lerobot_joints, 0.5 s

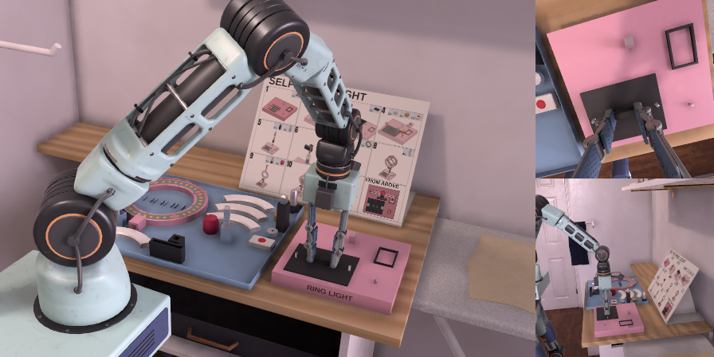R joints 57 40 37 104 -32 47 -7, 461 -234 57, 0 0 -100, 6 -100 0, 35. Torso joints 438. Base. Camera -559 -526 754, 82 34 -45, 41 -91 5
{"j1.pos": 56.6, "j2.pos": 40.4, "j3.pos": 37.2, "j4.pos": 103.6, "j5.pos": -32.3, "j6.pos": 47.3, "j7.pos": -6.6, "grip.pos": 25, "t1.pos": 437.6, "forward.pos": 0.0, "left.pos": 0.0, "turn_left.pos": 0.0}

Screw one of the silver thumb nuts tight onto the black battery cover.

{"j1.pos": 56.6, "j2.pos": 40.3, "j3.pos": 37.2, "j4.pos": 103.6, "j5.pos": -32.3, "j6.pos": 47.3, "j7.pos": -6.6, "grip.pos": 33, "t1.pos": 437.5, "forward.pos": 0.1, "left.pos": 0.0, "turn_left.pos": 0.0}
